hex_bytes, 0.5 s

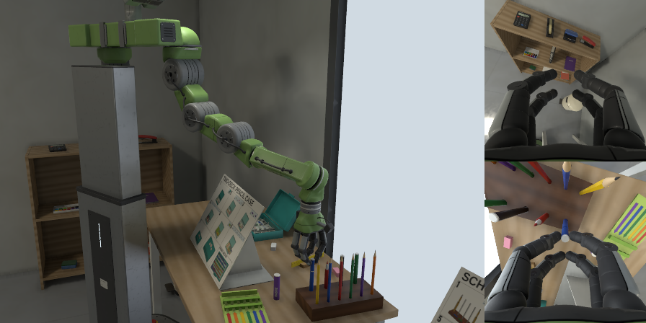R 200 589 1181, 0 100 0, -82 0 -57, 10, tips 19 -13 146, 18 14 147, -18 7 146, -18 -7 146. L -663 167 2289, -22 67 71, 84 -25 49, 25, tips 18 21 147, 18 -20 147, -18 -20 147, -18 20 147. Base. Camera 1489, 0 24 97, 100 0 0

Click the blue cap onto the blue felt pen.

800800800800800800D518007C280180084380280088C811800774811800800800800800800CCF800800800800800800800800800800800800800800800
